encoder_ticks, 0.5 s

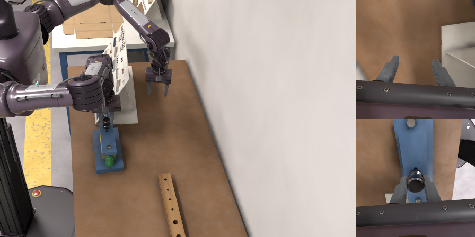R joints 105 3 -110 106 -68 9 86, 360 48 176, 1 0 -100, -96 -29 -1, 29. L joints 106 43 -125 86 -66 13 43, 538 284 153, 0 -1 -100, -100 0 0, 62. Torso joints 850. Base. Camera 639 -1131 1401, 0 71 -70, 99 8 8
3247,2082,798,3258,1279,2150,3025,29,3250,2532,629,3027,1294,2195,2535,62,850,0,0,2048

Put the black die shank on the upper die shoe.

3241,2096,790,3265,1288,2140,3016,0,3250,2532,628,3027,1294,2195,2535,62,850,0,0,2048
